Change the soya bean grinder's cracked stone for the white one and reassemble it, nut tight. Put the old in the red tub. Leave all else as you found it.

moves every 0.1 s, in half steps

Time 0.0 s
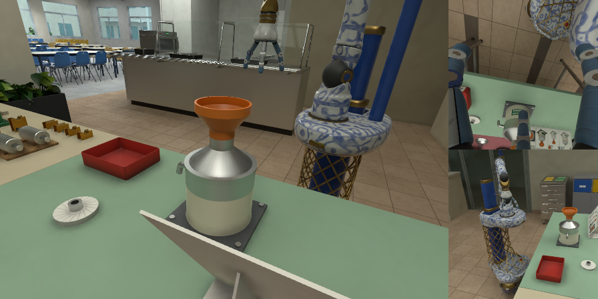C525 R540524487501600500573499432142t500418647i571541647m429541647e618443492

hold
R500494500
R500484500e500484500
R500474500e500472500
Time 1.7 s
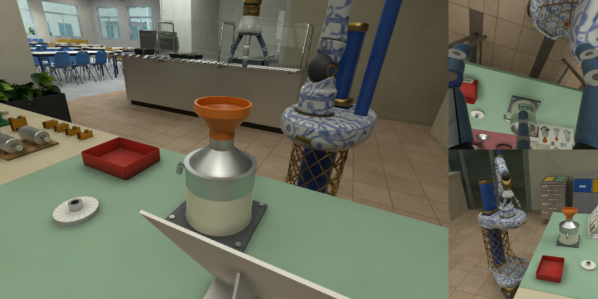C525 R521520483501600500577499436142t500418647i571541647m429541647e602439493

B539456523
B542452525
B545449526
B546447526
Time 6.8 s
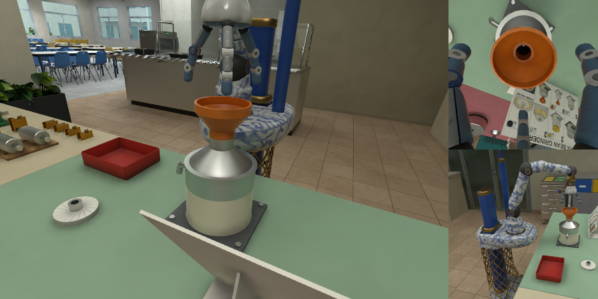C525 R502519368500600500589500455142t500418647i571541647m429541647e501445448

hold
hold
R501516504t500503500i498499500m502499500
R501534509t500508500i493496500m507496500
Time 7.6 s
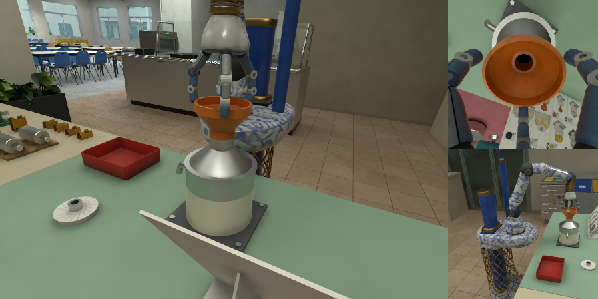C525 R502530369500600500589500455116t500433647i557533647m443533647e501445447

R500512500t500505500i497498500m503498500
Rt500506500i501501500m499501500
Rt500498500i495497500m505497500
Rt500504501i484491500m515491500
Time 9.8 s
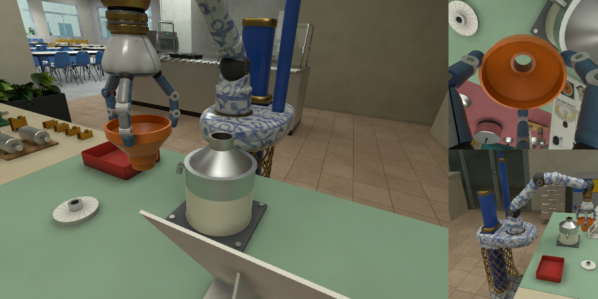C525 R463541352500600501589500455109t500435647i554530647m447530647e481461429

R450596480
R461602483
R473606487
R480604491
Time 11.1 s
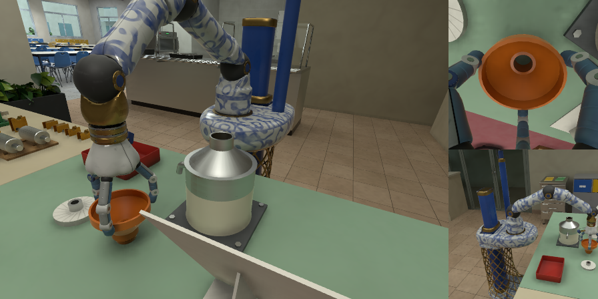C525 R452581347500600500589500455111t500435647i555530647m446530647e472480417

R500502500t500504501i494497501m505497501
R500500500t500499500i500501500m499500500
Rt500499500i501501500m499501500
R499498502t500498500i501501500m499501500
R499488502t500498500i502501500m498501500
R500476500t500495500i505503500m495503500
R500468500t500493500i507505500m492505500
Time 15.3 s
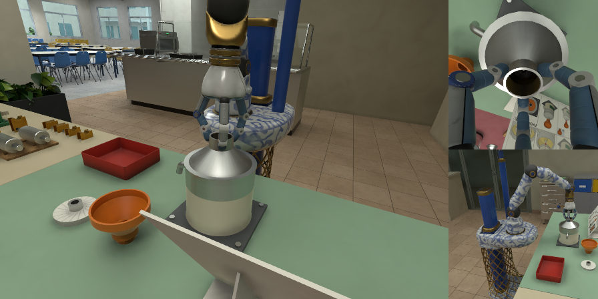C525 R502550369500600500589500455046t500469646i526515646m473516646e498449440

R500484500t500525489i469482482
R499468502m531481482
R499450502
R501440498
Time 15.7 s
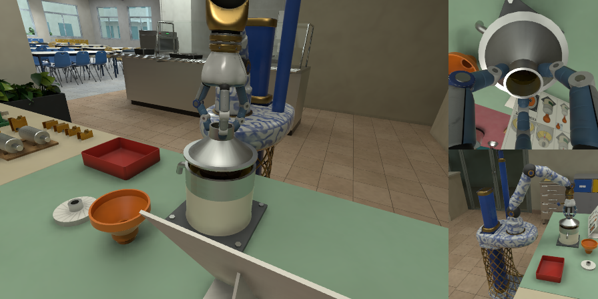C525 R502542369500600500589500455046t500470646i526515646m473516646e499447443

R511448491
R525462483
R548478469
R567488456
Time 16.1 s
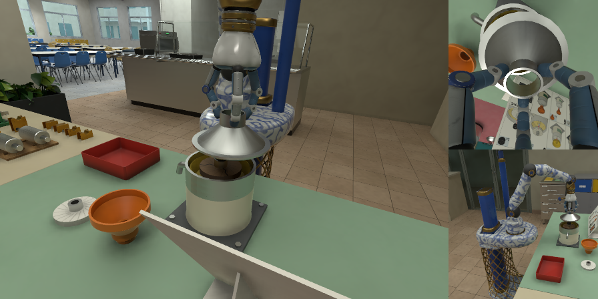C525 R509536364500600500589500455046t500470646i526515646m473516646e500447442

R581496446
R586500442
R589508440
R588518442
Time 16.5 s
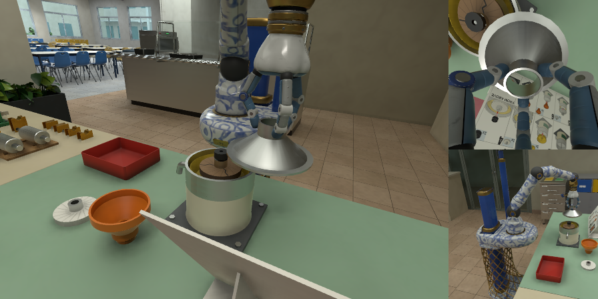C525 R527537352499600501589501455046t500470646i526515646m473516646e505454429

R583534445
R575552451
R564570458499500497500
R553584467
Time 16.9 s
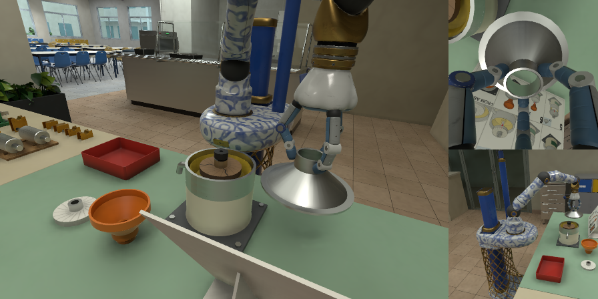C525 R542549342500600501589501455046t500470646i526515646m473516646e512465416

R538594474
R527600481
R519602487
R511600493
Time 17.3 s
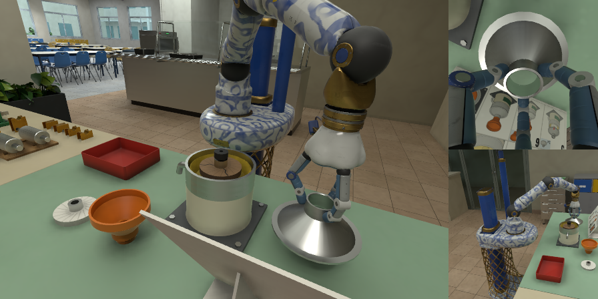C525 R548568339500600501589500455046t500470646i526515646m473516646e517476407

R503588497
R501572498
R500552500
R497534501
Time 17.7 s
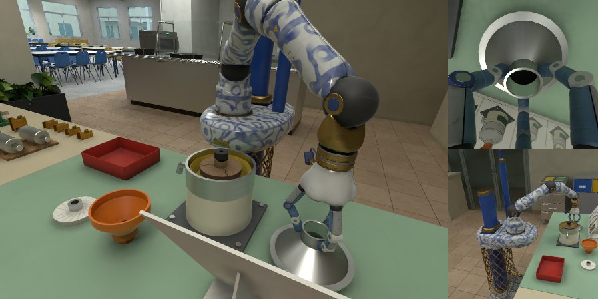C525 R549584338500600501589500455046t500470646i526515646m473516646e518484403

R497514501
Ri468483482m531480482
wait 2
Rt500513496i483491493m517489493
Rt500499500i500499500m501500500
Ri501500500m499500500
R500498500t500499500i501500500m499500500
R500490500t500499500i501501500m499500500
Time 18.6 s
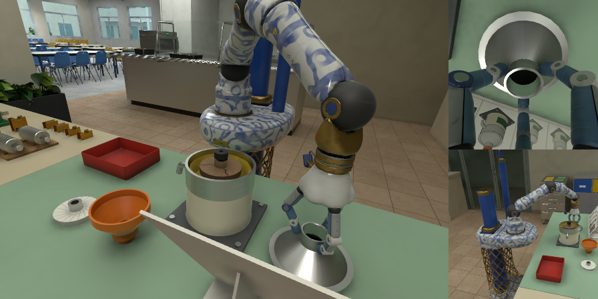C525 R548585338500600500589500455050t500467646i529516646m471517646e518484403

R500476500500508500500t500498500i501501500m498501500
R499460502500546500500t500494500i505503500m495503500
R497446503500586500500
R489436509500608500500m497501500
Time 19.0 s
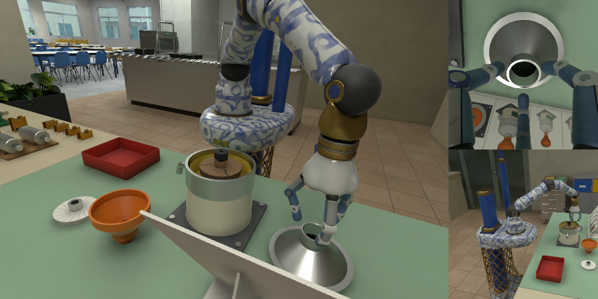C525 R548578338500600500570500429060t500462646i533519647m467520646e519480405

R479430514500612500500
R463430524501612498500
R452434533501612498500
R441442540500612500500
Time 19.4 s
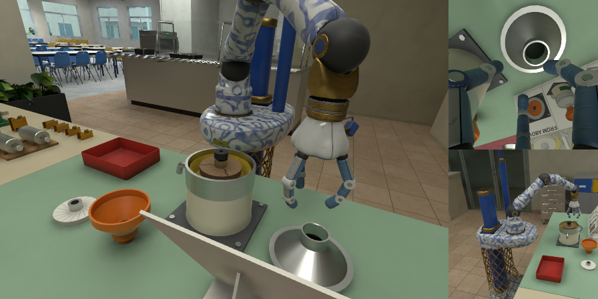C525 R541564343501600500495500400062t500461646i534520647m466519646e520468414

R438450541502612501500
R436454542503612499500
R433458544501612498500
R432462547500612500500
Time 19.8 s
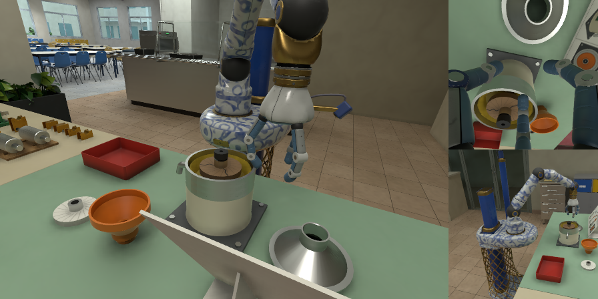C525 R528554352501600499423500436062t500461646i534520647m466519646e519457425

R430466547502612501500
R430470547502612501500
R431474545502612501500
R435482544500612500500
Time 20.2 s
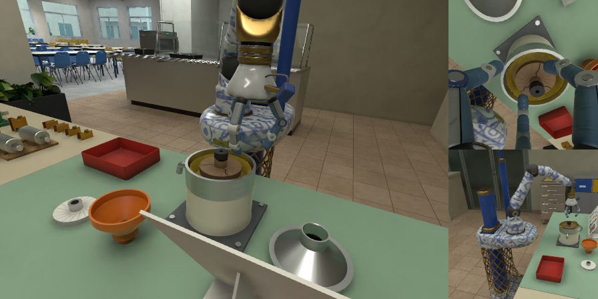C525 R515548360500600499400500503062t500461646i534520647m466519646e517450435

R441494540500612500500
R455510529502612501500
R468524521503612499500
R482536511500612500500
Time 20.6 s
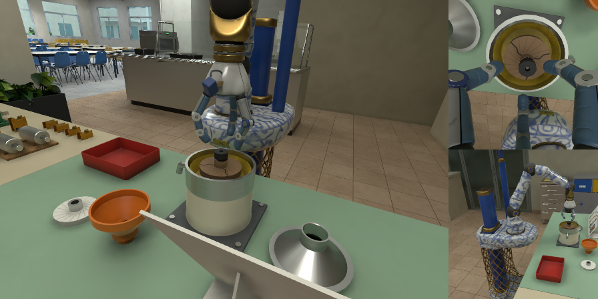C525 R503549368501600500443500582062t500461646i534520647m466519646e518448438

R490542505500608500500
R497534501500594500500
R500520500500578500500
R501514503500568500500e540514488
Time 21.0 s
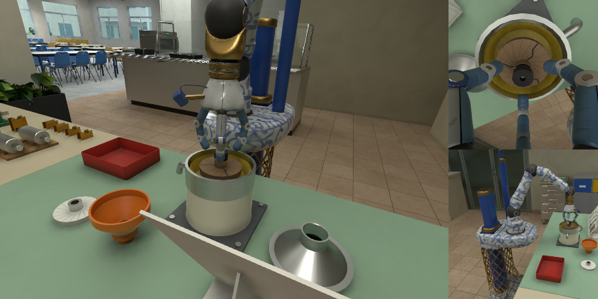C525 R502556369500600500509500600062t500461646i534520647m466519646e521451435

R502510501500546500500e550516489
R503504499499520502500e532510493
hold
hold
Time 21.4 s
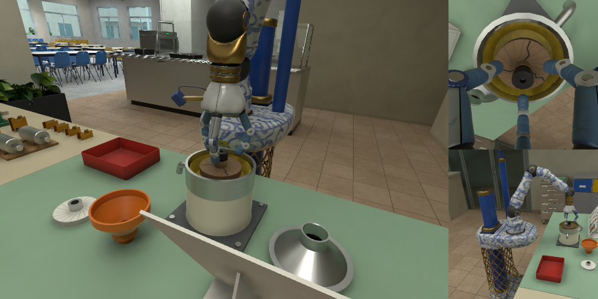C525 R502557369500600500530500595062t500461646i534520647m466519646e528453434

Ri499500500m501500500
R501502498t500506500i494497500m505497500e508504496
Rt500511500i490494500m510494500e509506497
Rt500511500i490494500m510494500
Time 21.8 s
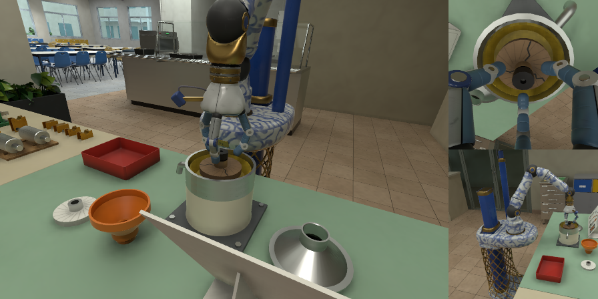C525 R502558369500600500530500595056t500464646i531518647m469518646e529453433

Rt500511500i490494500m510494500
Rt500511500i490494500m510494500
Rt500502500i496497499m504498499
Rt500510496i486492493m514492493
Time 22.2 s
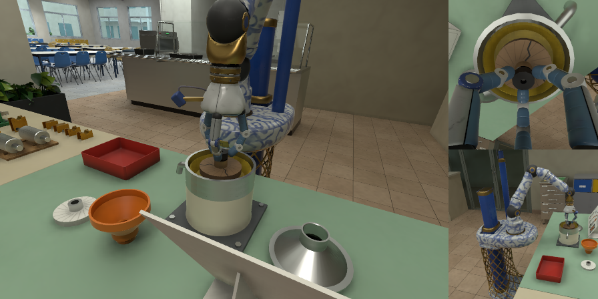C525 R502558369500600500530500595029t500478647i520511647m480511647e529453433

Rt500519490i476486485m524486485
Rt500524487i470483480m529483480
Rm528484481
R498498499500492500500i472484481
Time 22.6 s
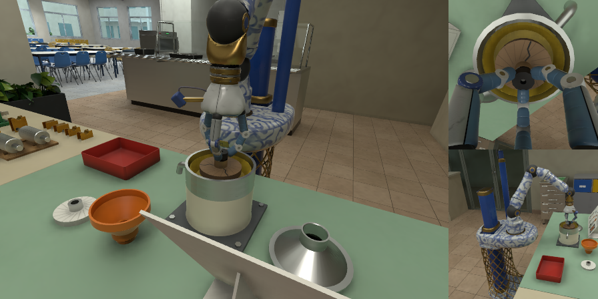C525 R502558369500600500530500596025t500480645i518510645m482510645e529454433

R498498499500452500500t500520490i474486484m525485484e494498500
R500498500500410500500t500515493i480489489m520488489
R500498500500388500500t500516492i479487487m522488487
R500498500500382500500t500518491i477485485m525487485
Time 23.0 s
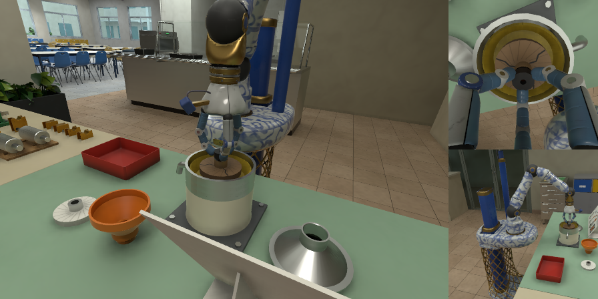C525 R502558369500600500465500594025t500480645i517511646m481509645e526452434

R500498500500382500500t500521489i474483482m528486482
R500498500500382500500t500522488i473483481m529485481
R498498499500382500500i473483481
R498498499499382502500
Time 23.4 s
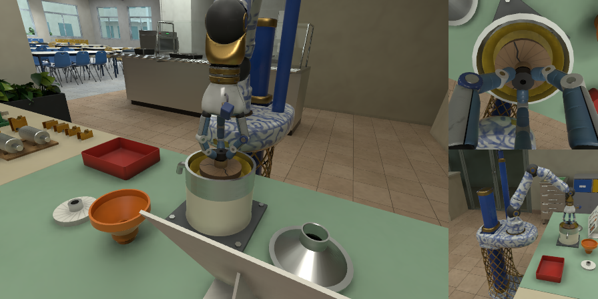C525 R502558369500600500406500534024t500480645i517510645m482509645e520451434

R500498500499382502500
R499498502500382500500
R497498501502382501500
R497498501502382501500
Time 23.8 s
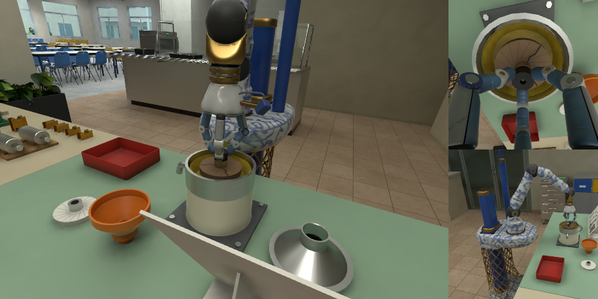C525 R502558369500600500413500450024t500480645i517510645m482509645e515450435

R498498499500382500500
R498498499500382500500
R498498499500382500500
R498498499500382500500
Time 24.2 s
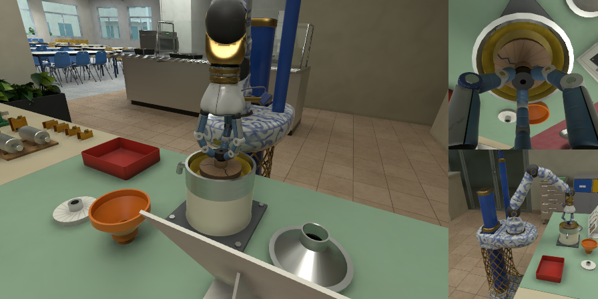C525 R502558369500600500482500402024t500480645i517510645m482509645e510450436

R498498499499382502500
R498498499499382502500
R498498499500384500500
R498498499500384500500i474482481
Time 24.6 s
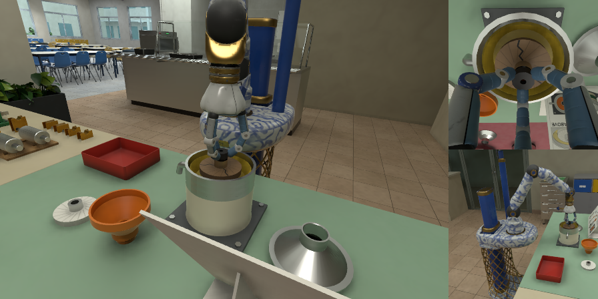C525 R502558369500600500554500416024t500480645i517510645m482510645e505450436

R498498499499382502500
R498498499499382502500
R498498499502382501500
R498498499502382501500
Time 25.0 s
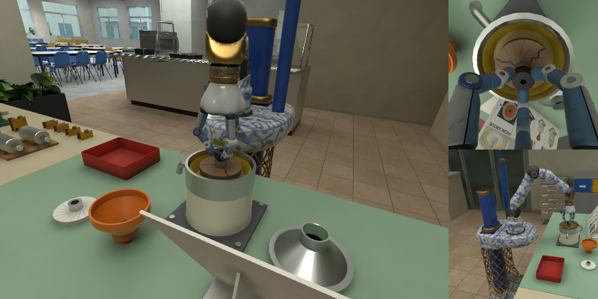C525 R502557369500600500599500487024t500480645i518510645m482510645e500450437

R498498499500382500500
R498498499497382501500
R498498499497382501500
R498498499500382500500
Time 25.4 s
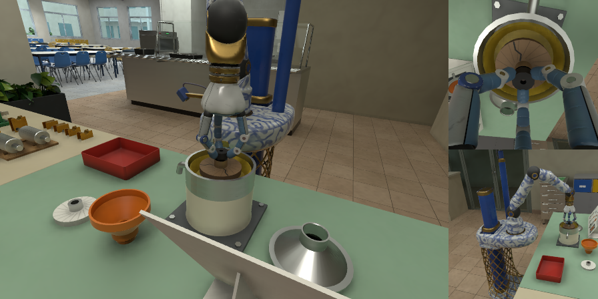C525 R502557369500600500574500567024t500480645i517510645m482510645e495451437

R498498499500382500500
R498498499499390502500
R498498499499430502500
R498498499500474500500
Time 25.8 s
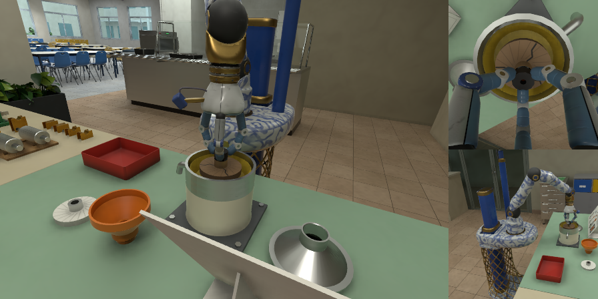C525 R502557369500600500509500600024t500480645i517510645m482510645e490452437

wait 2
R498496499t500517492i479486487m523488487
Rt500506498i493495497m508496497
R498496499500512500500t500499500i501500500m499500500
R500496500500526500500t500499500i501500500m499500500
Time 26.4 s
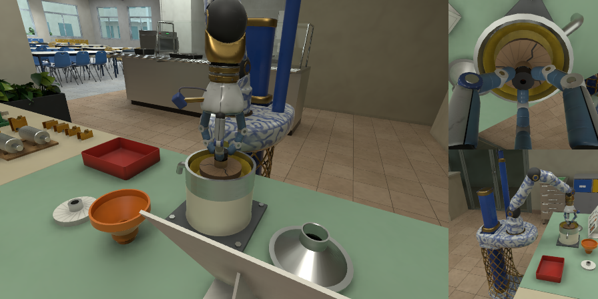C525 R502557369500600500511500599027t500479646i518511646m480511646e490452437

R500498500500562500500t500498499i501500499m499500499
R500500500500598500500t500498499i501501499m499500499
R500500500501614498500t500497500i502502500m498500499
R500498500501616498500t500499500i502502500
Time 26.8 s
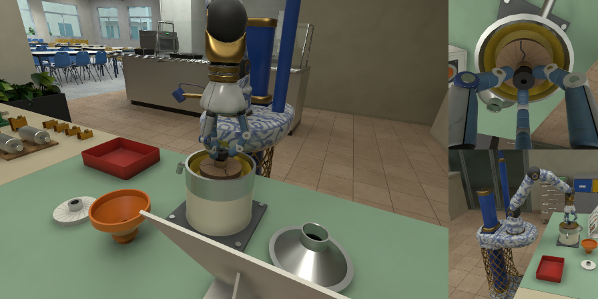C525 R502557369500600500566500575032t500476645i520512646m478512646e494451437

R500498500500616500500i501501500
R502500501500616500500t500499500i502501500m499501500
R500500500500616500500t500498501i502501501m499501501
R500500500501616498500t500497501i502501501m499501501
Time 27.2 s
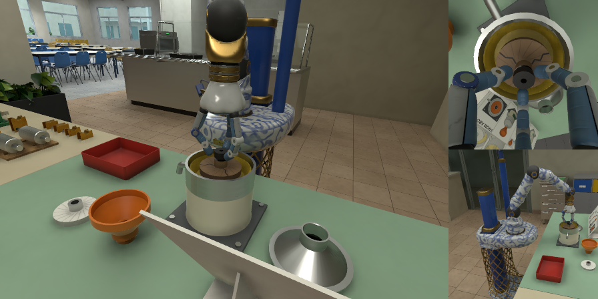C525 R502557369500600500600500499036t500475645i522513646m477513646e499450437

R500500500501616498500m499501501
R500500500500616500500t500498501i501501500
R500498500500616500500
R500498500500616500500
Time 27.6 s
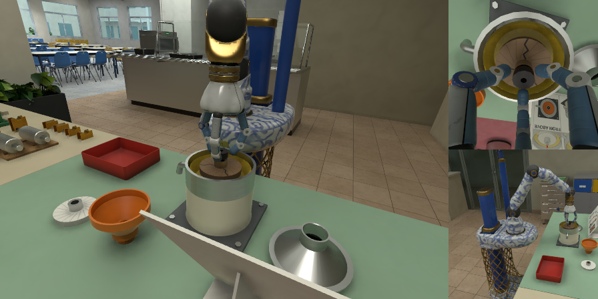C525 R502557369500600500565500424040t500472647i524514646m476514647e504450437

R500500500500616500500
R500500500498616499500
R499500502499616497500
R499498502501616498500e526500498
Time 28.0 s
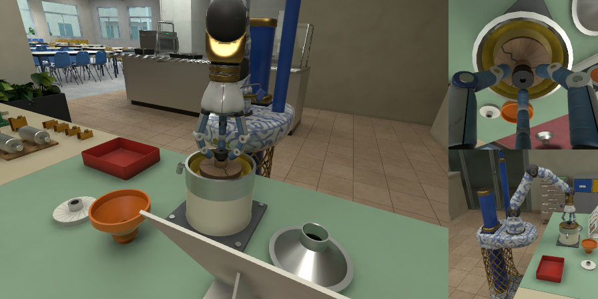C525 R502557369500600500485500401040t500472647i524514646m476514647e508450436

R500500500500616500500
R503500499500616500500
R500500500498616499500
R497498501498616499500
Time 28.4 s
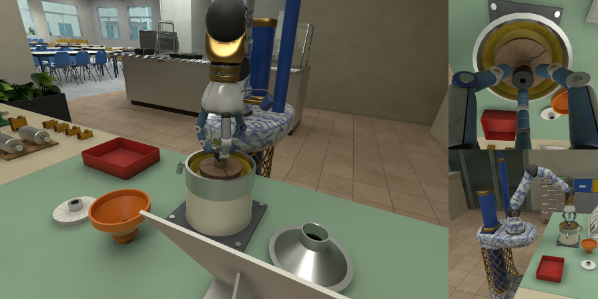C525 R502557369500600500416500446040t500472647i524514646m476514647e513450436

R499498502500616500500
R502500501501616498500
R500500500500616500500
R500500500500616500500
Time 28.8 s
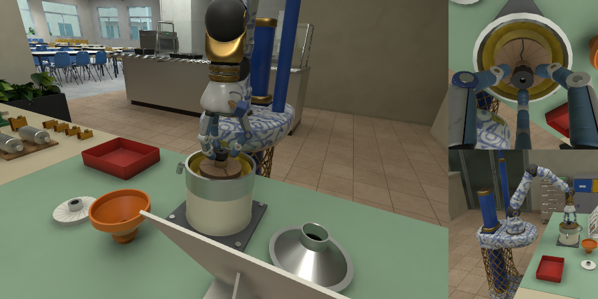C525 R502557369500600500404500528040t500472647i524514646m476514647e518450435

R500500500498616499500
R500500500498616499500
R500500500500616500500
R500500500500616500500
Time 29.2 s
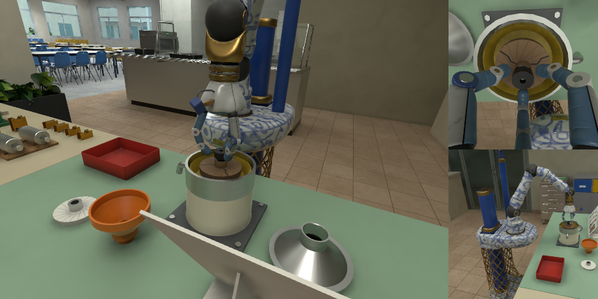C525 R502557369500600500458500591040t500472647i524514646m476514647e523451434

R500500500500616500500
R499498502500608500500e545514491
R500498500500568500500
R503500499500526500500
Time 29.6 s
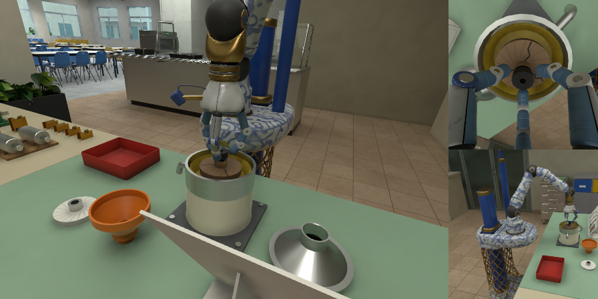C525 R502557369500600500528500596040t500472647i524514646m476514647e530453433

hold
hold
R500500500t500503500i498499500m503499500e509504499
R500502500t500509500i493496500m505498500e513506498
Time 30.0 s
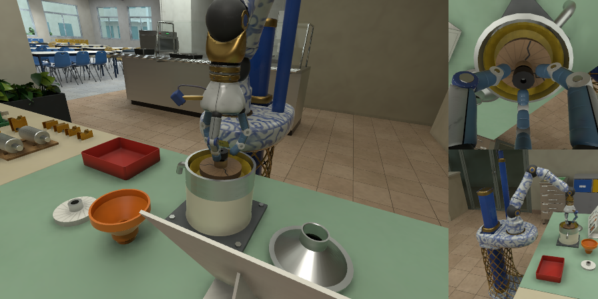C525 R502557369500600500530500595039t500472647i524514646m476514647e531454433

R500502500t500505500i492495500m505497500e509504499
Rt500506500i496497500m505497500
Rt500501500i499499500m501499500
Rt500509496i491494495m510494495
Rt500514493i483490491m517490491
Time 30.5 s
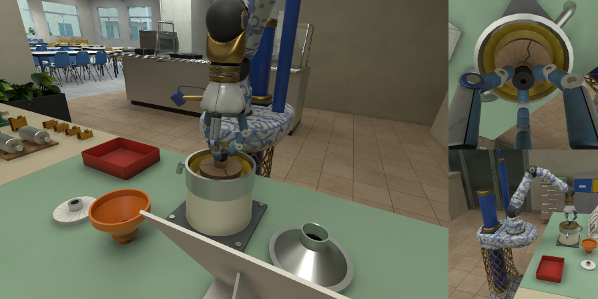C525 R502557369500600500530500595028t500478647i519511647m480511647e532455433

R500500500500492500500t500515493i482490490m518490490
R500500500500452500500i483490491e495496503
R499500502500408500500t500513494
R499498502500386500500t500514494i483489491m518490491
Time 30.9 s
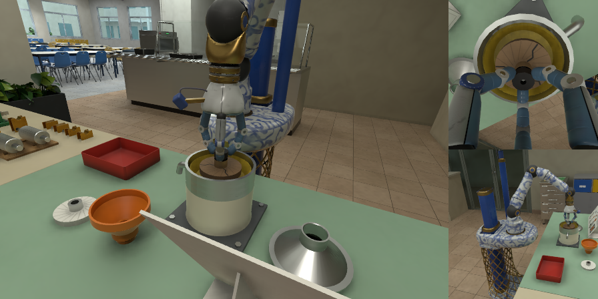C525 R502557369500600500497500600026t500480646i517511646m481510646e530454433

R500498500500382500500t500516492i481487489m521490489
R500498500499382502500t500518491i480486487m523489487
R499498502499382502500t500519490i479485486m525489486
R499498502502382501500t500519491
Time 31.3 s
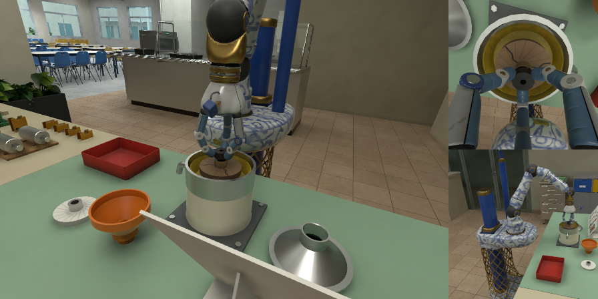C525 R502557369500600500422500562025t500480646i517511646m481510646e523452434

R497498501502382501500
R497498501500382500500
R497498501500382500500
R497498501500382500500
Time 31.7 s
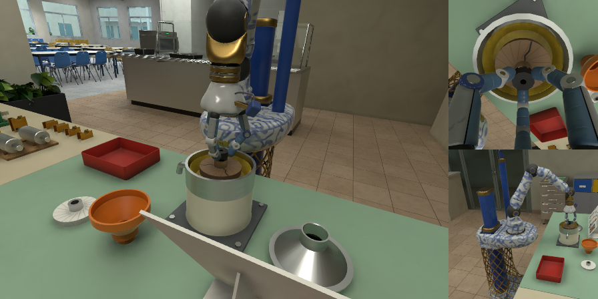C525 R502557369500600500402500480025t500480646i517511646m481510646e518450435

R498498499500384500500
R498498499502384501500
R498498499501382503500
R498500499499382502500
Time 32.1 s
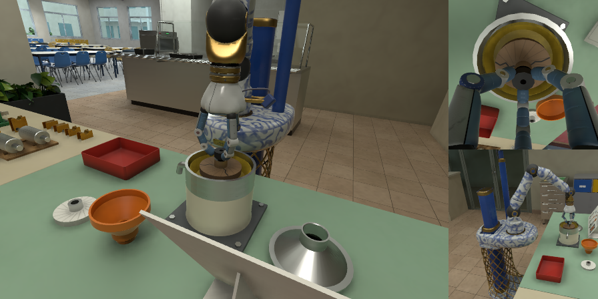C525 R502557369500600500451500413025t500480646i517511646m481510646e513450436

R496498499500382500500
R496498499500382500500
R498500499500382500500
R498498499500382500500
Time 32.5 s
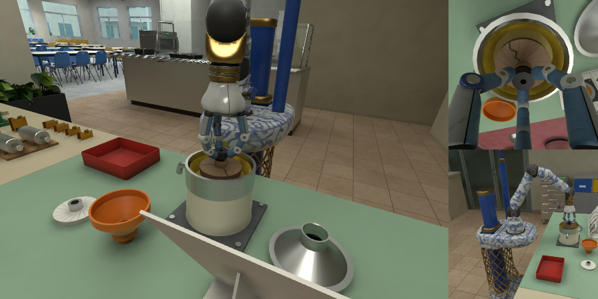C525 R502557369500600500535500406025t500480646i518510646m482510646e508450436

R498498499499382502500
R498498499499382502500
R498498499500382500500
R498500499500382500500
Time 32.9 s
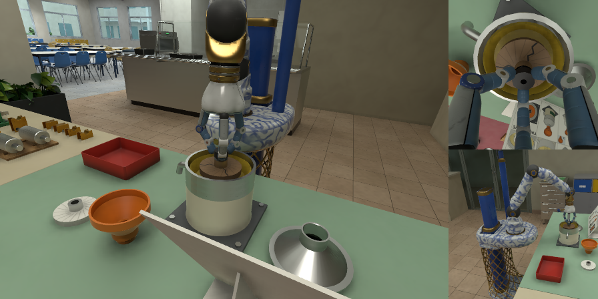C525 R502557369500600500594500466025t500480646i518511646m482511646e503450437

R498498499499384502500
R500498500499382502500
R500500500500382500500
R500500500500382500500
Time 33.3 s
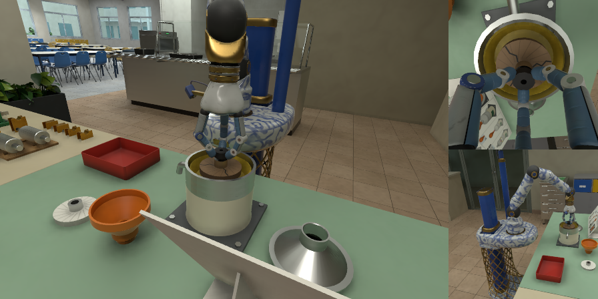C525 R502557369500600500587500550025t500480646i518511646m482511646e498450437

R500498500499382502500e483502501
R500498500499382502500
R500500500500390500500
R498498499500430500500
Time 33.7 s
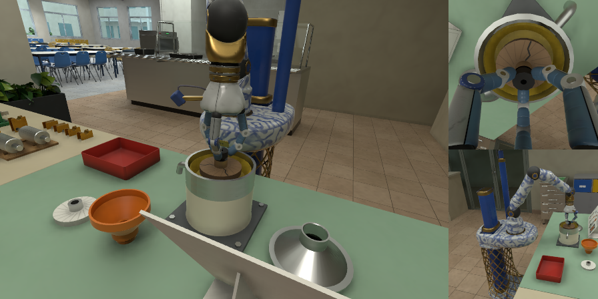C525 R502557369500600500521500598025t500480646i518511646m482511646e494451437

R497498501500474500500
hold
hold
Rt500514493i484488490m519491490
R500496500500502500500t500505498i494496497m507497497
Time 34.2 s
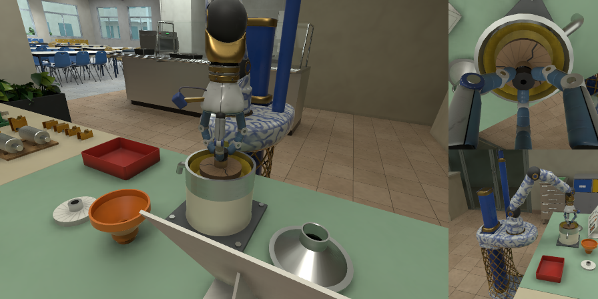C525 R502557369500600500509500600025t500480646i518511646m481511646e493451437

R500496500500510500500t500499500i501500500m499500500
R500498500500526500500t500499500i501501500m499500500
R499498502500562500500t500499500i501501500m499501500
R500498500500596500500t500498500i501501500m499501500
